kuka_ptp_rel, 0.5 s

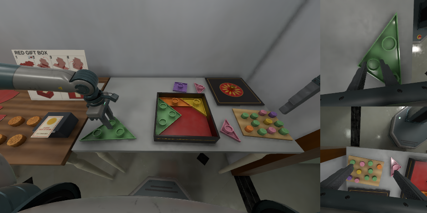R joints 158 80 -132 122 -68 106 -139, 392 -473 1010, 0 0 -100, 0 100 0, 128. L joints 109 60 -116 137 -91 77 -8, 419 285 809, 0 0 -100, -99 -11 0, 40. Torso joints 568. Base. Camera 132 5 1290, 66 5 -75, 7 -100 0

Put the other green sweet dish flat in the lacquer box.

R: PTP_REL {A1 0.03, A2 0.06, A3 0.01, A4 -0.05, A5 -0.01, A6 0.07, A7 -0.06}
L: PTP_REL {A1 5.68, A2 -3.78, A3 2.86, A4 -0.12, A5 8.01, A6 1.90, A7 1.99}
L: GRIP(25.1)
